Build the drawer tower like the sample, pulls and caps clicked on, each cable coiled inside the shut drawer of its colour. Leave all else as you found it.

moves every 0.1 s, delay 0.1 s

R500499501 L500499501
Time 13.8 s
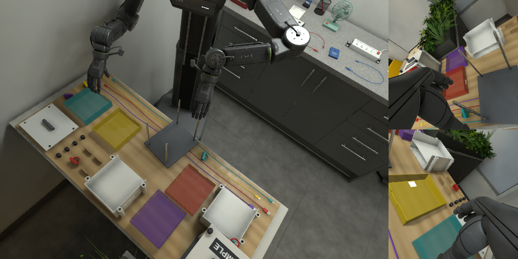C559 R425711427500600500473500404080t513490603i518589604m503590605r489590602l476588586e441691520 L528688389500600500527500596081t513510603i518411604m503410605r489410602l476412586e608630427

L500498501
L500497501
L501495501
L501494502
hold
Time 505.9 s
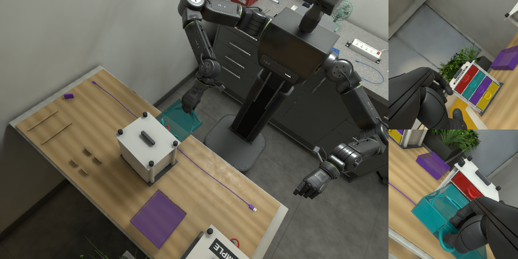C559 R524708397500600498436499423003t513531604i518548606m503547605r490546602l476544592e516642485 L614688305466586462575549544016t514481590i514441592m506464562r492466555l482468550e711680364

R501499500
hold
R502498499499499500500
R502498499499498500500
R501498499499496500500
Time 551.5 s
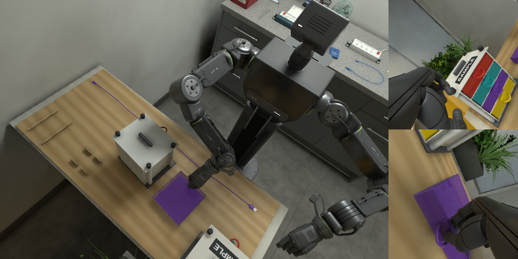C559 R531739328466592517443494418003t513533603i518550605m506549605r491536547l481535542e514655382 L594689266472594478586534537016t514481590i514441592m506464562r492466555l482468550e693674311

R510499513e509488493
R505500508500500500500
hold
hold
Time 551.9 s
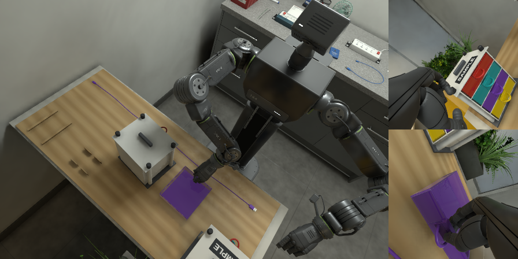C559 R536739334465592517443494418003t513533604i519549605m507549605r491536547l481535542e517651380 L594689266472594478586534537016t514481590i514441592m506464562r492466555l482468550e693674311

hold
hold
R502499503
R503500505499499500500
R505502507e502498498
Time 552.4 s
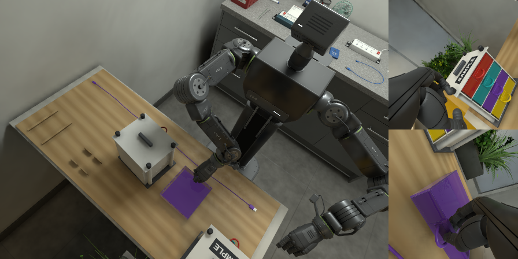C559 R536739334465592517443494418003t513533604i519549605m507549605r491536547l481535542e517651380 L594689266472594478586534537016t514481590i514441592m506464562r492466555l482468550e693674311

R506503509500498500500e505497496
R506503509e505497496
R506503508e505499496
hold
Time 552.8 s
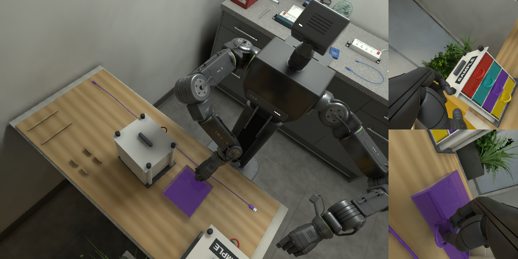C559 R538740336465592516445493417003t513533604i519549605m507549605r491536547l481535542e518650379 L594689266472594478586534537016t514481590i514441592m506464562r492466555l482468550e693674311

Rt501525488i498485494m497487493
R500500502t500509497i499495498m499495498
R500500502t500499500i500501500m501500500
Ri500501500m502501500
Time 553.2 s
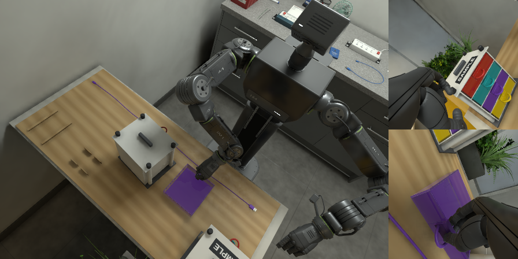C559 R539741337465592516445494417005t513532604i519550606m506549606r491536547l481535542e519650378 L594689266472594478586534537016t514481590i514441592m506464562r492466555l482468550e693674311

Rt500499500i500502500m501502500
Rt500498500i500502500m500502500
Rt500494500i500505500m500505500r500499501l500500501
Rt500492500i500504500m499504499r500500503l501498502
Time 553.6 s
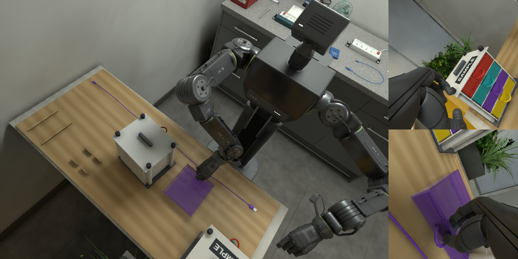C559 R539741337465592517445494417009t513530604i519552606m507552606r491536547l481535542e519650378 L594689266472594478586534537016t514481590i514441592m506464562r492466555l482468550e693674311

Rt500492500i500501499m499502499r500499504l500499503
Rt499493501i501499500m499500500l501498505
Rt499494501r501497504l500500503
Rt499494501r500499504
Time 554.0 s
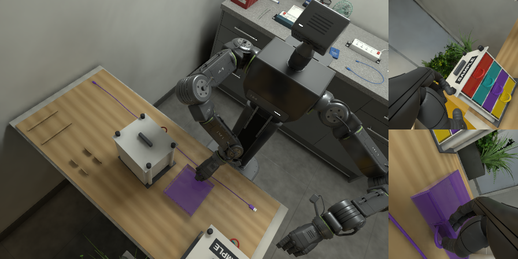C559 R539741337465592517445494417017t513525603i520555605m506555605r491535551l482533547e519650378 L594689266472594478586534537016t514481590i514441592m506464562r492466555l482468550e693674311

Rr500499503l500500501
Rt499494502
Rr500500501l501500501
Rm499500500l501500501
hold
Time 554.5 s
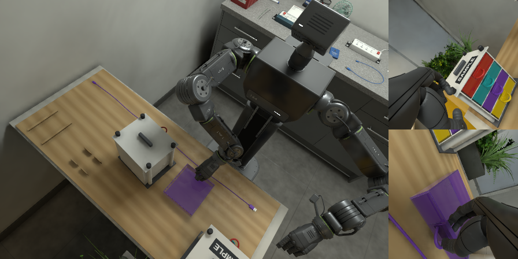C559 R539740337465592517445494417017t513524604i520554606m506555606r491534555l482533548e519650378 L594689266472594478586534537016t514481590i514441592m506464562r492466555l482468550e693674311

R499498502l500500501
R499494502
R499486502
R500478502t500494500i500502500m500502500e499482504
R500475501t500499500i500503500m500503500e502477503
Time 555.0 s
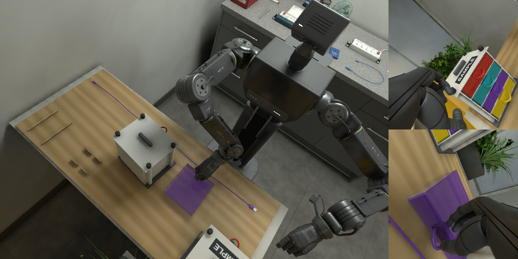C559 R538738337465592517445494417022t512520605i520554606m505555606r491534555l482533549e518647380 L594689266472594478586534537016t514481590i514441592m506464562r492466555l482468550e693674311

R501476501t501501499e505474502
R501482501t501503499e507477500
R500489502e509483498
Rt500501500
